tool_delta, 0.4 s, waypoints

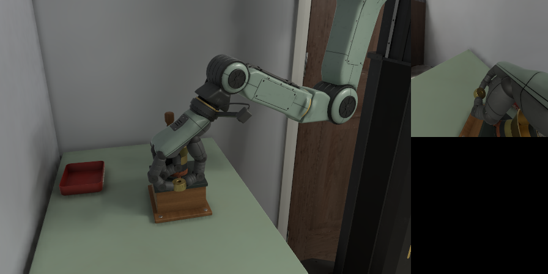R -59 388 653, 1 100 0, -92 1 -39, 11, tips 22 34 129, 24 75 131, 8 54 76, -14 51 67. Camera 504, 0 38 92, 100 0 0

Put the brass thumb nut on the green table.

R523507563499500533489t501509496i502488494m500499501r500500500
